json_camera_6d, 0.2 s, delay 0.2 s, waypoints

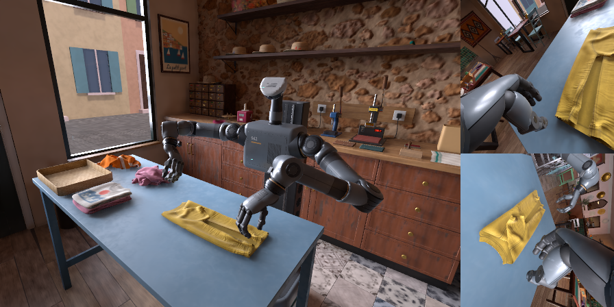R -266 101 1020, -40 91 -7, 77 29 -57, 36, tips 17 20 124, 26 73 124, 6 73 124, -15 72 121. L 69 232 746, -2 95 30, 93 -9 35, 35, tips 17 -21 124, 26 -73 125, 6 -72 124, -15 -73 121. Base. Camera 562, 2 -95 -30
{"right": {"position": [-0.266, 0.101, 1.020], "rotation": [0.498, 0.288, 0.818, 0.767, 0.294, -0.570], "gripper": 0.036, "thumb": [0.017, 0.020, 0.124], "index": [0.026, 0.073, 0.124], "middle": [0.006, 0.073, 0.124], "ring": [-0.015, 0.072, 0.121]}, "left": {"position": [0.069, 0.232, 0.746], "rotation": [-0.357, -0.286, 0.889, 0.934, -0.088, 0.347], "gripper": 0.035, "thumb": [0.017, -0.021, 0.124], "index": [0.026, -0.073, 0.125], "middle": [0.006, -0.072, 0.124], "ring": [-0.015, -0.073, 0.121]}, "base": [0.000, 0.000, 0.000]}

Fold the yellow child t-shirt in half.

{"right": {"position": [-0.232, 0.109, 1.064], "rotation": [0.667, -0.065, 0.742, 0.734, 0.229, -0.640], "gripper": 0.037, "thumb": [0.017, 0.021, 0.124], "index": [0.026, 0.073, 0.124], "middle": [0.006, 0.073, 0.125], "ring": [-0.015, 0.072, 0.121]}, "left": {"position": [0.069, 0.233, 0.746], "rotation": [-0.373, -0.286, 0.883, 0.928, -0.094, 0.361], "gripper": 0.036, "thumb": [0.016, -0.020, 0.124], "index": [0.026, -0.073, 0.125], "middle": [0.006, -0.072, 0.124], "ring": [-0.014, -0.073, 0.121]}, "base": [0.000, 0.000, 0.000]}
